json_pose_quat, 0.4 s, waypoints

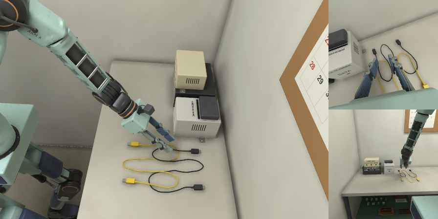R 579 56 958, 71 -16 -68, -17 -98 6, 38. Base. Camera 515 -447 1720, 5 65 -76, 100 0 7
{"arm": {"position": [0.579, 0.056, 0.958], "rotation": [0.060, 0.915, -0.069, 0.394], "gripper": 0.038}, "base": [0.000, 0.000, 0.000]}

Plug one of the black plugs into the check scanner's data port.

{"arm": {"position": [0.624, 0.078, 0.916], "rotation": [-0.007, 0.904, 0.005, 0.427]}}
